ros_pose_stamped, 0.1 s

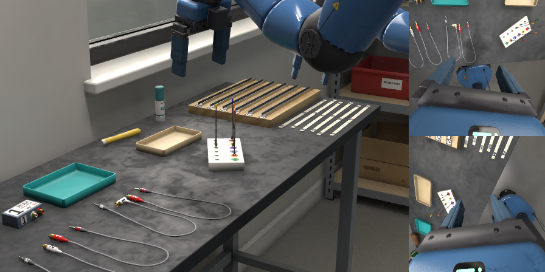R 422 -455 182, 21 -2 -98, -92 -34 -19, 62. L 542 -71 288, 14 -11 -98, -39 -92 5, 94. Camera 62 1073 582, 36 -87 -33, -93 -38 0
right_pose: {position: {x: 0.4223, y: -0.4553, z: 0.1819}, orientation: {x: -0.812, y: 0.573, z: -0.094, w: 0.051}}
right_gripper: {position: 0.0616}
left_pose: {position: {x: 0.5415, y: -0.0710, z: 0.2881}, orientation: {x: 0.977, y: -0.196, z: 0.079, w: 0.041}}
left_gripper: {position: 0.0940}

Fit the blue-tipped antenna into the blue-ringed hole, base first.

right_pose: {position: {x: 0.4561, y: -0.4404, z: 0.1821}, orientation: {x: -0.705, y: 0.688, z: -0.104, w: 0.136}}
right_gripper: {position: 0.0216}
left_pose: {position: {x: 0.5416, y: -0.0709, z: 0.2879}, orientation: {x: 0.977, y: -0.196, z: 0.079, w: 0.041}}
